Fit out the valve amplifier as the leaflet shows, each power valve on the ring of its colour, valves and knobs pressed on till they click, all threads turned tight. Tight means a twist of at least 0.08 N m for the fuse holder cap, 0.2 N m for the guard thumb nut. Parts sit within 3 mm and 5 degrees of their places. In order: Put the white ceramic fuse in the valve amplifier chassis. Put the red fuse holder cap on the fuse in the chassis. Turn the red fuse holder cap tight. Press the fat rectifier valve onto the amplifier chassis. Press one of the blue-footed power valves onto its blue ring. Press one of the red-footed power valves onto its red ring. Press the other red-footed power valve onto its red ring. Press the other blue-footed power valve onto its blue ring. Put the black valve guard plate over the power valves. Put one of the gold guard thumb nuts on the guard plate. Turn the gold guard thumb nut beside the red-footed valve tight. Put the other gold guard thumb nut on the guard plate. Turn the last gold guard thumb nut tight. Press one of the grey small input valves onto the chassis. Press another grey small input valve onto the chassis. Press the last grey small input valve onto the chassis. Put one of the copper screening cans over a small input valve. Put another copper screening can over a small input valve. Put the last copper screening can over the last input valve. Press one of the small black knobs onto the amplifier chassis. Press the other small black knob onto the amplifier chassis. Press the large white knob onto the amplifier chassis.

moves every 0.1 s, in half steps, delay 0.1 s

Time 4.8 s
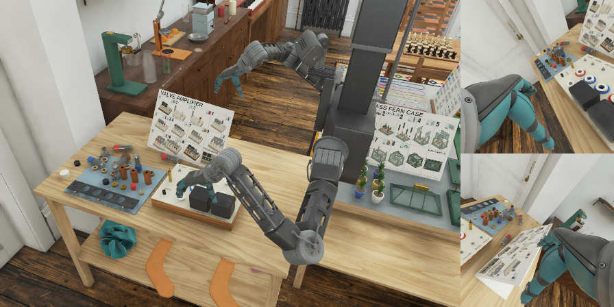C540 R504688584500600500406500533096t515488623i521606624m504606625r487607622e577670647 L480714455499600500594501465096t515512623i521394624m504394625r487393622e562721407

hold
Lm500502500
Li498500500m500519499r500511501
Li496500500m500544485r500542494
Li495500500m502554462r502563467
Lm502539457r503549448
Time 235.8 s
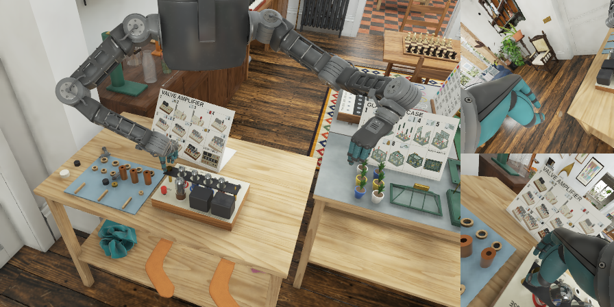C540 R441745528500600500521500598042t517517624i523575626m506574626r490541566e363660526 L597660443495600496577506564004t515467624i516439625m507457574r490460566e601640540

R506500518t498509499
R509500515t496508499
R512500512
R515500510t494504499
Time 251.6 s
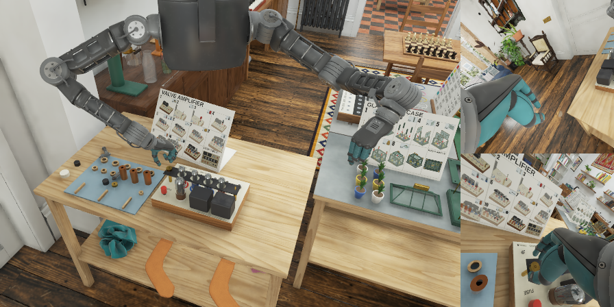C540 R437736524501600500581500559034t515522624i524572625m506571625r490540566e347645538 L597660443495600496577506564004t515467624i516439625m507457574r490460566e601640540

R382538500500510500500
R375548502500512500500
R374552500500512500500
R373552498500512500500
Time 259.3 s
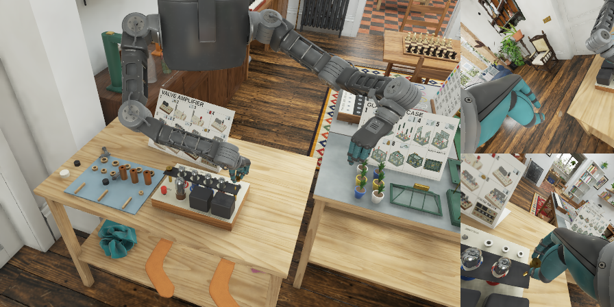C540 R514736499500600500556501583018t515530624i524563625m506564625r490543556e422671506 L597660443495600496577506564004t515467624i516439625m507457574r490460566e601641540

R500508500t501510497i499495498m500494497
hold
Rm500494498
hold
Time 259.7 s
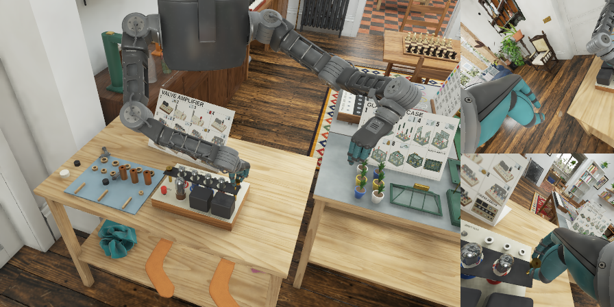C540 R514739499500600499556501583019t515529624i524562625m506563625r490543556e422672507 L597660443495600496577506564004t515467624i516439625m507457574r490460566e601641540

R498502497
R496504493
R493504492
R493504492
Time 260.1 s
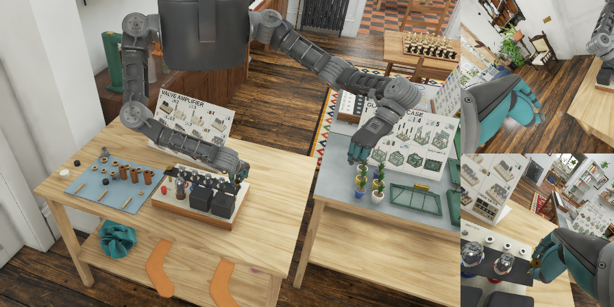C540 R514739499500600499556501583019t515529624i524562625m506563625r490543556e422672507 L597660443495600496577506564004t515467624i516439625m507457574r490460566e601641540

R495506491
R497506495
R499504498
R500506500
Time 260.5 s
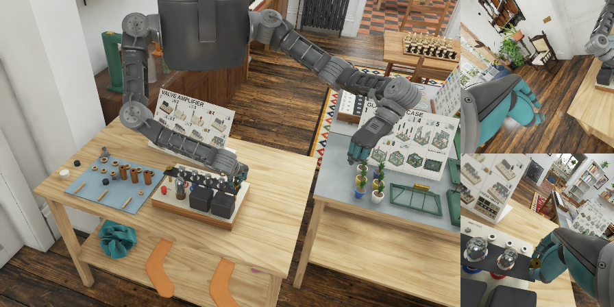C540 R513741497500600499556501583019t515529624i524562625m506563625r490543556e422672507 L597660443495600496577506564004t515467624i516439625m507457574r490460566e601641540

R500510500
R500510500
R500510500
R500510500
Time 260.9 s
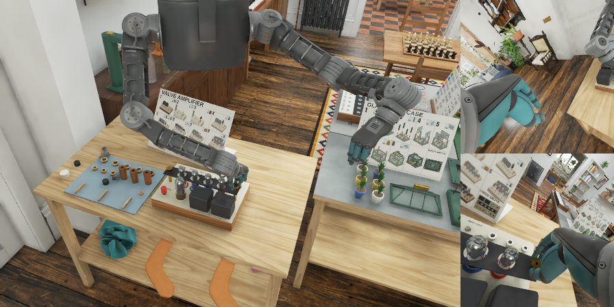C540 R513742497500600499556500583019t515529624i524562625m506563625r490543556e422672508 L597660443495600496577506564004t515467624i516439625m507457574r490460566e601641540

R500510500
R500510500
R500510500
R500500500t501513497i499494499m500493498
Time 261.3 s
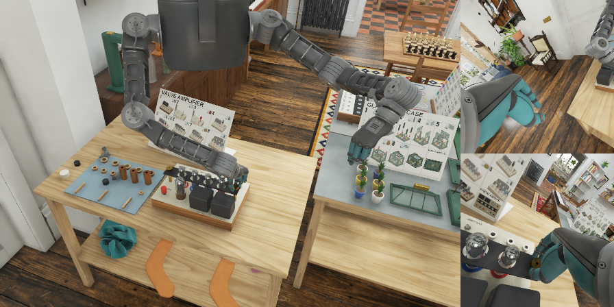C540 R513744497500600499556500583019t515529624i523562625m506563625r490543556e423673508 L597660443495600496577506564004t515467624i516439625m507457574r490460566e601641540

Rt501514496m500492497
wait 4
Rt500512497m499493497
Rt500505499i500498499m500497499
Rt500499500i500501500m500501500
Rt500497500i500503500m500503500
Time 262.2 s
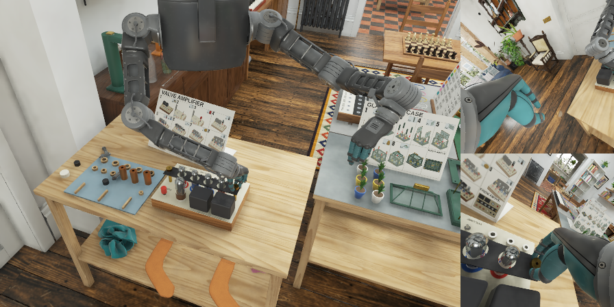C540 R513744497500600499556500583020t515528624i524562625m506564625r490543556e423673508 L597660443495600496577506564004t515467624i516439625m507457574r490460566e601641540

R497500499t500496500i500505500m500505500
Rt500490500i500511500m500511500r500499504
R500500500t500493500i500509500m500508500r500498506
Rt500496500r500498507
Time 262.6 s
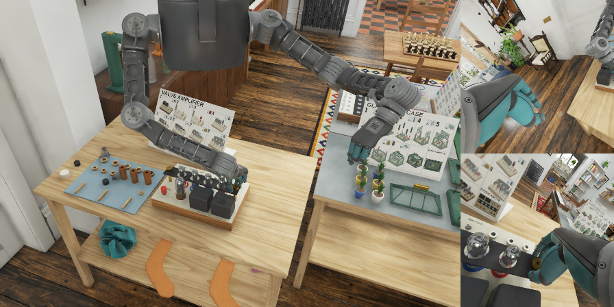C540 R513744497500600499556501583036t515521624i524571625m506572625r490542558e423673508 L597660443495600496577506564004t515467624i516439625m507457574r490460566e601641540

Rr500499505
R508500509r500499504
R514500520
R510500524
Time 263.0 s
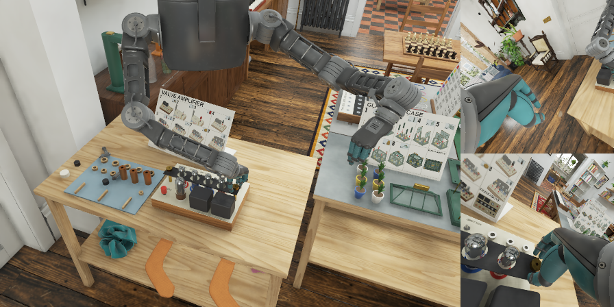C540 R514744498500600499556501583040t515519624i524574625m506574625r490540565e423673509 L597660443495600496577506564004t515467624i516439625m507457574r490460566e601641540

R497500523
R494500525503500501500t500504500
R500500528
R512500523t501507500
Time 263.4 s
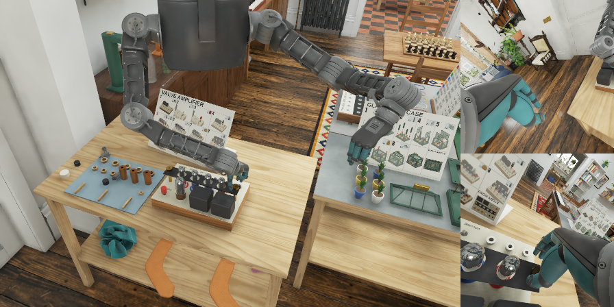C540 R513744503500600500556500583045t515514625i524574625m506574625r490540566e422674510 L597660443495600496577506564004t515467624i516439625m507457574r490460566e601641540

R519502521t500509500
R526500513t498511499
R530500503t496511499
R529498490t493509499
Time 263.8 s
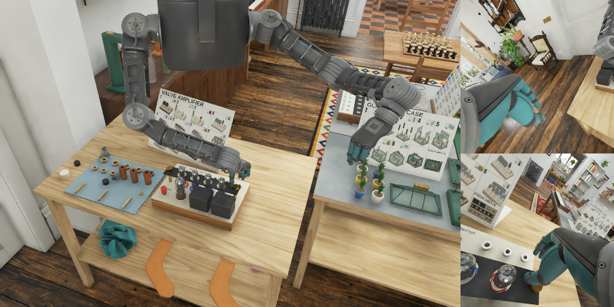C540 R516744506499600500557500582040t522519625i524574625m506574625r490540566e423675510 L597660443495600497577506564004t515467624i516439625m507457574r490460566e601641540

R523498480t490504499
R509500472t489498500
R496502470t492493500
R487502475t495490501
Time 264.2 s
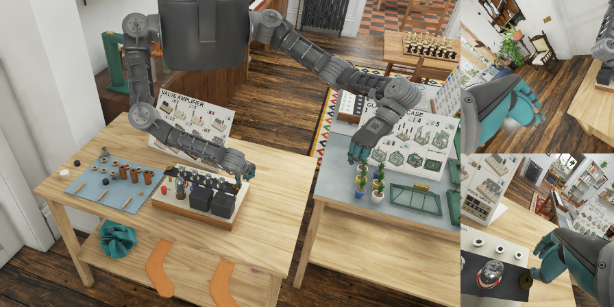C540 R520744503500600500556500583028t513531623i524574625m506574625r490540566e428674510 L597660443495600497577506564004t515467624i516439625m507457574r490460566e601641540

R480502477t498487501
R473502486t501487502
R470502497t504488502
R476502510t507492501
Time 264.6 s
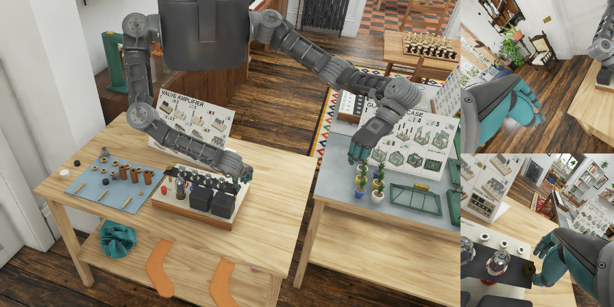C540 R517744500500600500556500583040t506519624i524574625m506574625r490540566e427673509 L597660443495600496577506564004t515467624i516439625m507457574r490460566e601641540

R481502518t509497501
R492500521t507501500
R500502523t505504500
R509502520t503505500
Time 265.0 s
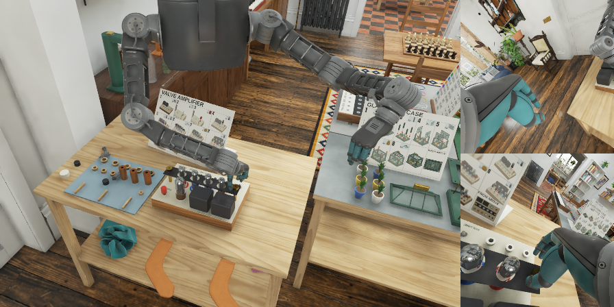C540 R514744503500600500556500583047t516513625i524574625m506574625r490540566e422675510 L597660443495600496577506564004t515467624i516439625m507457574r490460566e601641540

R516500516t500506500
R524498509t498507500
R526498501t496507499
R526498489t493507499
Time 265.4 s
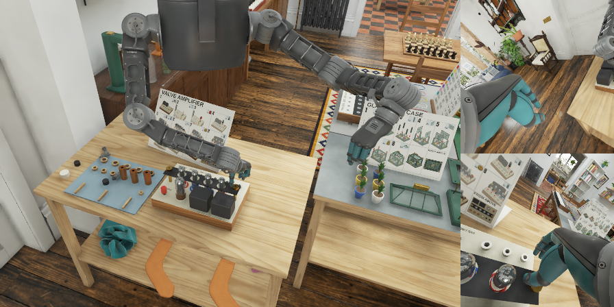C540 R516744506499600500557500582044t523515625i524574625m506574625r490540566e424675511 L597660443495600496577506564004t515467624i516439625m507457574r490460566e601641540

R523498480t490506499
R515498470t488502500
R503500466t486496501
R488502468t488490501
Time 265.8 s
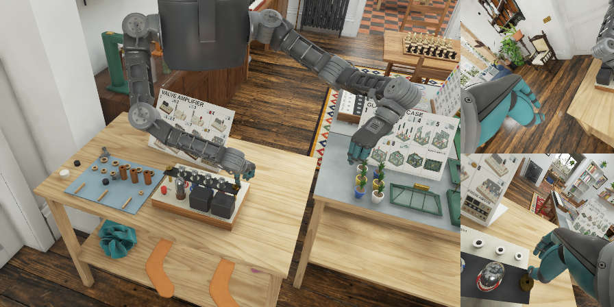C540 R520744504500600501557500582028t518531622i524574625m506574625r490540566e428675511 L597660443495600497577506564004t515467624i516439625m507457574r490460566e601641540

R479504476t492487502e489492490
R473504486t497485502
R472504496t502487502
R475502508t506492501
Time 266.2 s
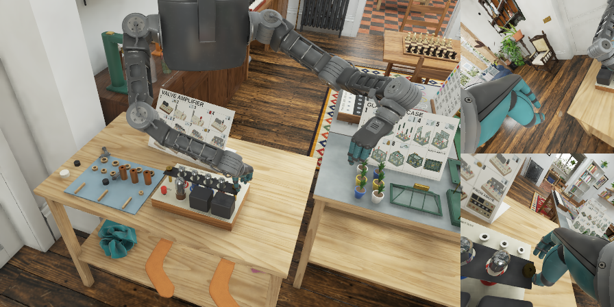C540 R517744500500600500556500583041t506518624i524574625m506574625r490540566e427673509 L597660443495600496577506564004t515467624i516439625m507457574r490460566e601641540

R481502516t507497500
R492500521t506501500
R500500523t505503500
R510500522500500500500t504506500
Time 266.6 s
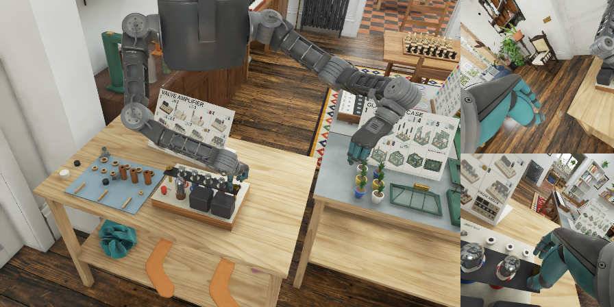C540 R514744503500600500556500583048t514511625i524574625m506574625r490540566e422674510 L597660443495600496577506564004t515467624i516439625m507457574r490460566e601641540

R517502518t502507500
R524500509t500509500
R527500503t497511499
R527498491t494511499
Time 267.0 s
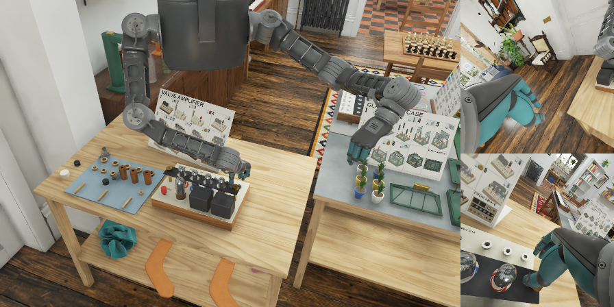C540 R516745506499600500557500582046t523513625i524574625m506574625r490540566e423675511 L597660443495600496577506564004t515467624i516439625m507457574r490460566e601641540

R526498480t490510499
R519498473t489506499
R510498466t484500500
R497500472t485493501
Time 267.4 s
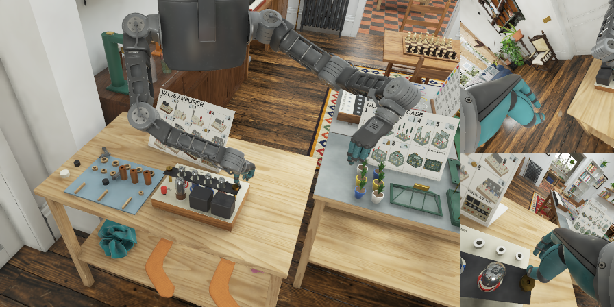C540 R520744504500600500557500582027t521532622i524574625m506574625r490540566e428674510 L597660444495600497577506564004t515467624i516439625m507457574r490460566e601641540

R493502483t489488502
Rt495487501
Rt500487501
Rt503491501
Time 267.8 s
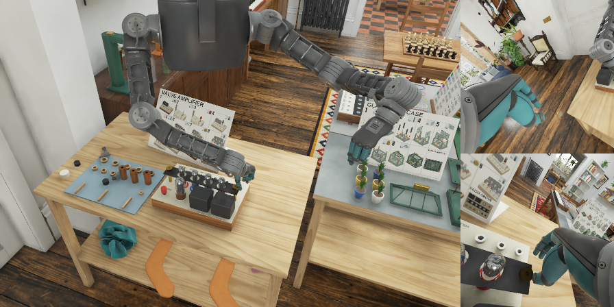C540 R520744501500600500556500583038t507521623i524574625m506574625r490540566e429674510 L597660443495600496577506564004t515467624i516439625m507457574r490460566e601641540

Rt505495501
R499500498t506498501
R494500497t506499501
R490502494t507500501
R486502492t507501500
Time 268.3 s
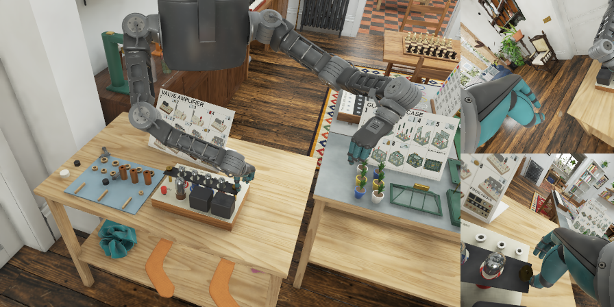C540 R520744501500600500556500583044t510516624i524574625m506574625r490540566e429674510 L597660443495600496577506564004t515467624i516439625m507457574r490460566e601641540

R485502495t508502500
R486500499
R487500505t507503500
R487500505
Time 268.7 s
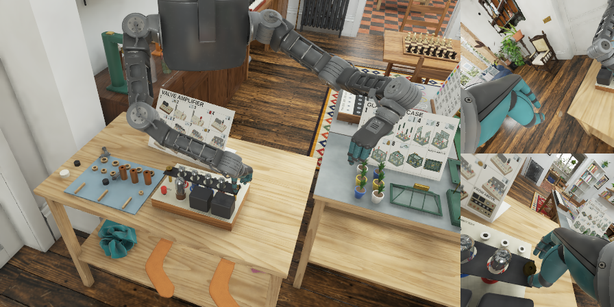C540 R517744499500600500556500583044t513516624i524574625m506574625r490540566e427674509 L597660443495600496577506564004t515467624i516439625m507457574r490460566e601641540

R488502507t506505500
R490502511
R494500513t502506499
R495500512t500506499
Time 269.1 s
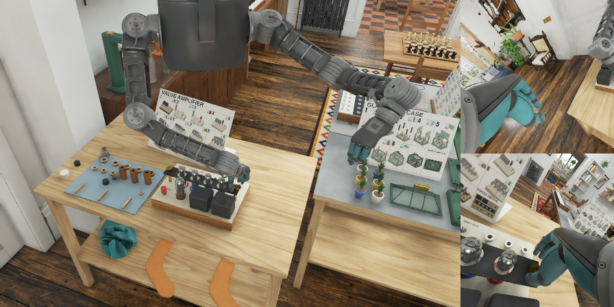C540 R515744500500600500556500583043t519516625i524574625m506574625r490540566e424674510 L597660443495600496577506564004t515467624i516439625m507457574r490460566e601641540

R496500514t499506499
R499500514t498506500
R504500514t497506500
R505500513
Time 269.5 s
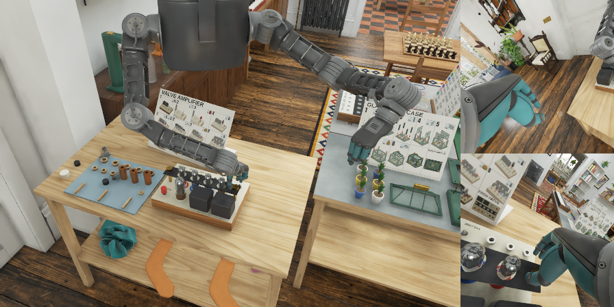C540 R513745503500600500556500583041t519518624i524574625m506574625r490540566e422675510 L597660443495600496577506564004t515467624i516439625m507457574r490460566e601641540

R506500510t495504499
R510500508t495503499
R513498506t495502499
R516498507t494502499
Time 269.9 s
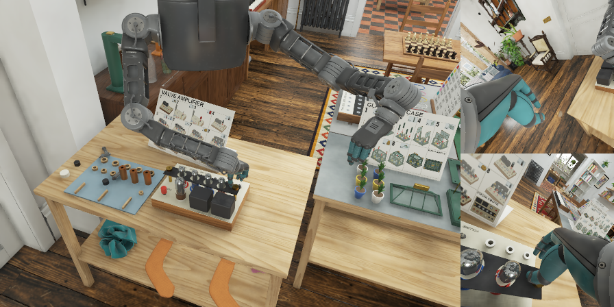C540 R514745505499600500556500583039t518521624i524574625m506574625r490540566e422675511 L597660443495600496577506564004t515467624i516439625m507457574r490460566e601641540

R516498504
R517498501t492503499
R519498496
R519498493t490501500
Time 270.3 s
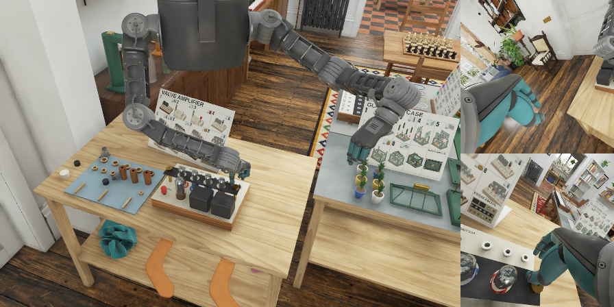C540 R516745506499600500557500582038t519521624i524574625m506574625r490540566e423676511 L597660443495600497577506564004t515467624i516439625m507457574r490460566e601641540

R516498488t489498500
R511500484t490494500
R508502482t493492501
R504502484t495490501
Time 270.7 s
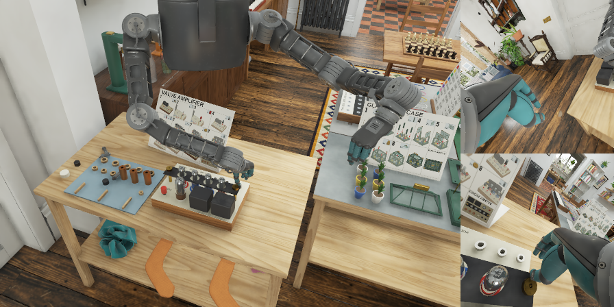C540 R519744506500600500557500582032t512528623i524574625m506574625r490540566e427675511 L597660443495600497577506564004t515467624i516439625m507457574r490460566e601641540

R501502483t498488501
R497502483t501488501
R494502482t503488501
R493502483t505490501
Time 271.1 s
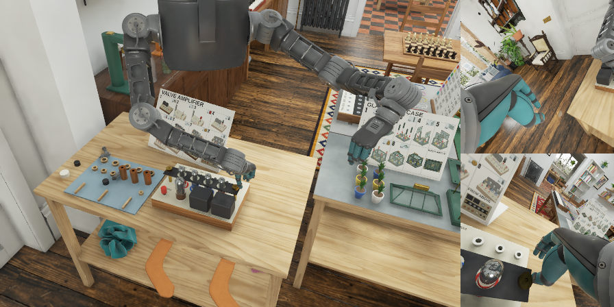C540 R521744503500600500556500583037t508522623i524574625m506574625r490540566e429675511 L597660443495600497577506564004t515467624i516439625m507457574r490460566e601641540

R491502485t507491501
R488502488t507494501e493492492
R486502492t507497501
R486502492t507500501
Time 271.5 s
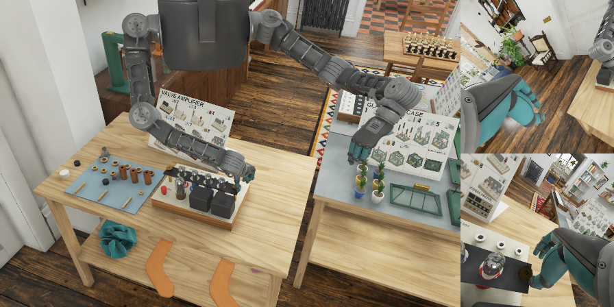C540 R520744501500600500556500583046t510514624i524574625m506574625r490540566e429674510 L597660443495600496577506564004t515467624i516439625m507457574r490460566e601641540

R486502496t507502500
R487500498t506505500
R487500501t504506500
R488500503t503507500
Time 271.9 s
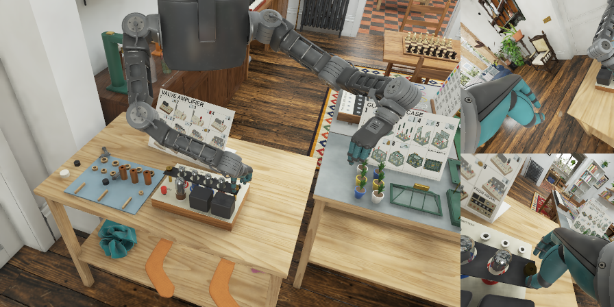C540 R517745500500600500556500583047t516512625i524574625m506574625r490540566e427673509 L597660443495600496577506564004t515467624i516439625m507457574r490460566e601641540

R490502506t502507500
R492500510t501507499
R493500511t500507499
R494500510t499507499
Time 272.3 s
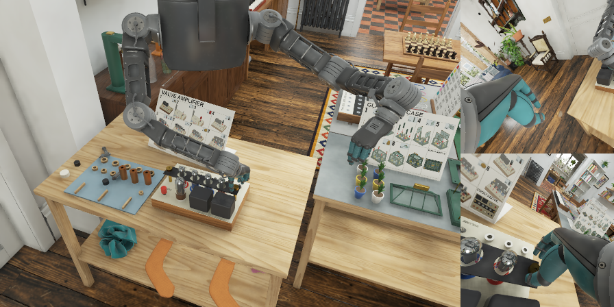C540 R515745500500600500556500583044t518516625i524574625m506574625r490540566e424674509 L597660443495600496577506564004t515467624i516439625m507457574r490460566e601641540

R498500513t499507499
R501500513t498507499
R502500515
R505500516t498507499
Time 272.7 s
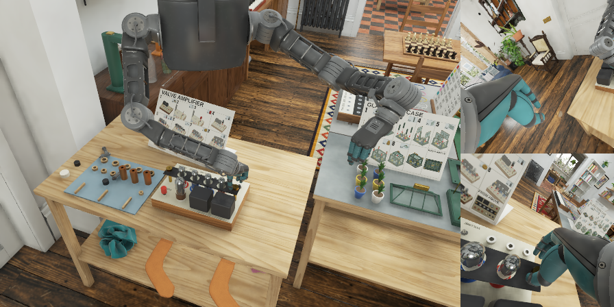C540 R513745502500600500556500583042t517518625i524574625m506574625r490540566e422674510 L597660443495600496577506564004t515467624i516439625m507457574r490460566e601641540

R508500514t498507499
R512500512t497508499
R514500508t496507499
R516498507
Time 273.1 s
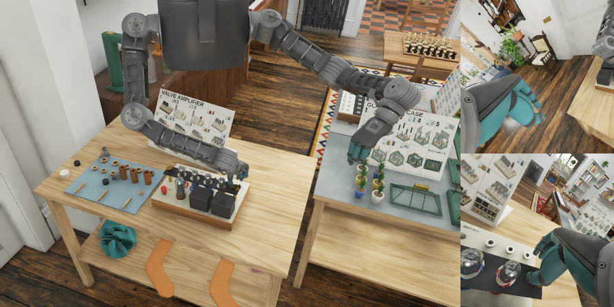C540 R514745505499600500556500583039t518520624i524574625m506574625r490540566e422675510 L597660443495600496577506564004t515467624i516439625m507457574r490460566e601641540

R516498504t494504499
R519498500
R518500494t493500500
R515500491t492498500
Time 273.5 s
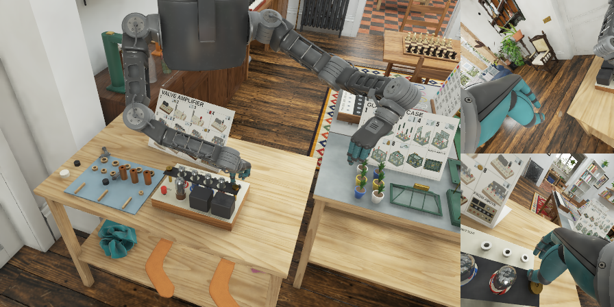C540 R516745507499600500557500582034t518525623i524574625m506574625r490540566e424675511 L597660443495600497577506564004t515467624i516439625m507457574r490460566e601641540

R513500490t492495501
R511500487t493493501
R509500483t494491501
R505500481t495489501
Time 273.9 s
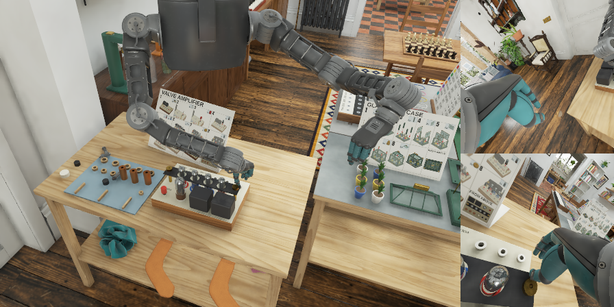C540 R519745506500600500556500583032t514527624i524574625m506574625r490540566e427675511 L597660443495600497577506564004t515467624i516439625m507457574r490460566e601641540

R502500480t497488501
R498502480t499487501
R494502482t502487501
R492502482t504488501
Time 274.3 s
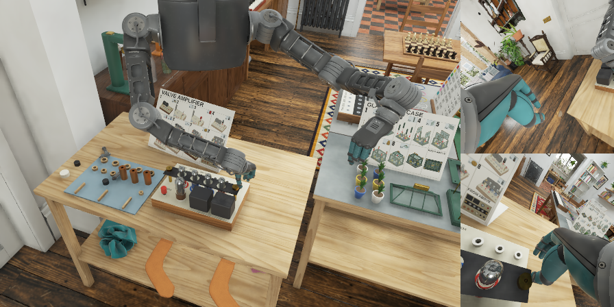C540 R521744504500600500556500583036t509523624i524574625m506574625r490540566e429674510 L597660443495600497577506564004t515467624i516439625m507457574r490460566e601641540

R491502485t505490501
R487502487t507493500
R485502490t507496500
R485502490t508499500
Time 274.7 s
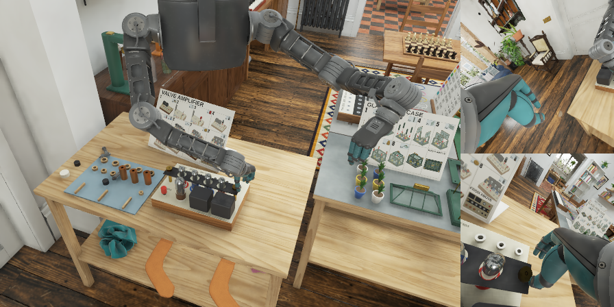C540 R520744501500600500556500583046t510513624i524574625m506574625r490540566e429674510 L597660443495600496577506564004t515467624i516439625m507457574r490460566e601641540

R487502494t507502500
R487500498t506505500
R489500502t503506500
R488500503t502507500
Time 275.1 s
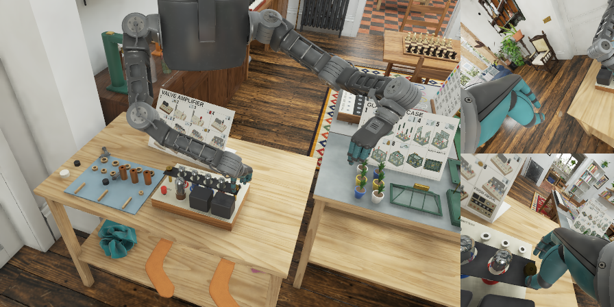C540 R517745500500600500556500583047t517512624i524574625m506574625r490540566e427674510 L597660443495600496577506564004t515467624i516439625m507457574r490460566e601641540

R490500506t501507500
R492500510t500507500
R493500511t500507500
R494500510t499507500
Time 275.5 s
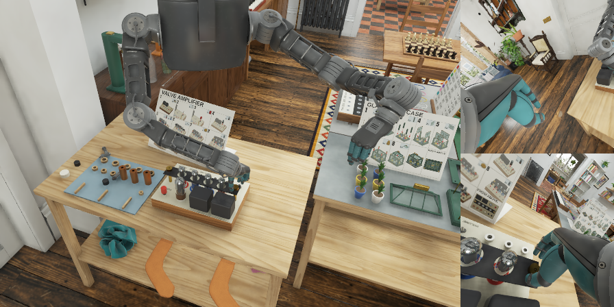C540 R515745500500600500556500583044t518515625i524574625m506574625r490540566e424674510 L597660443495600496577506564004t515467624i516439625m507457574r490460566e601641540

R495500512t498507499
R501500513t498507499
R504502514
R506500515t498507499
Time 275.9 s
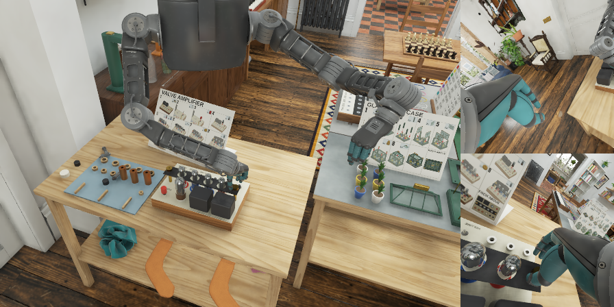C540 R513745502500600500556500583042t516517625i524574625m506574625r490540566e422675510 L597660443495600496577506564004t515467624i516439625m507457574r490460566e601641540

R508500514t498508499
R512500512
R514500508t497508499
R516500507t496507499
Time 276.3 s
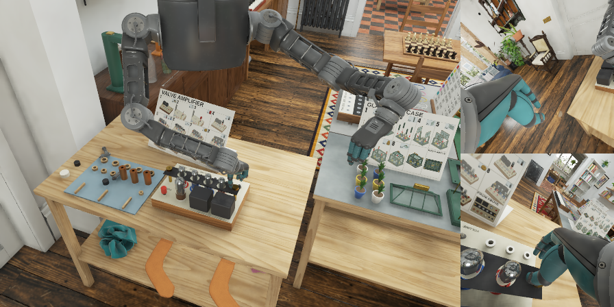C540 R514745505499600500557500582040t518519625i524574625m506574625r490540566e422675511 L597660443495600496577506564004t515467624i516439625m507457574r490460566e601641540

R516498504t494506499
R517498501t493504499
R516500495t492501499
R514500492t493498500
